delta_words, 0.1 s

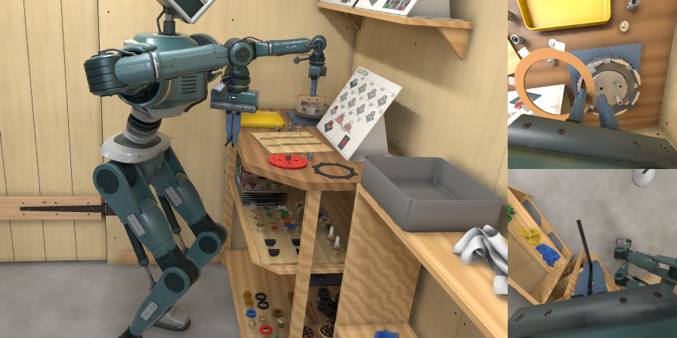R -27 362 1177, 0 100 0, -99 0 17, 4. L 284 419 2092, 0 100 2, 22 -2 97, 23. Base. Camera 1388, 3 35 94, 100 -7 0

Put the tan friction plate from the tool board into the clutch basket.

R right 0 close 3 L right 4 up 15 away 60 tipaway 1 ccw 12 close 23 B500500500
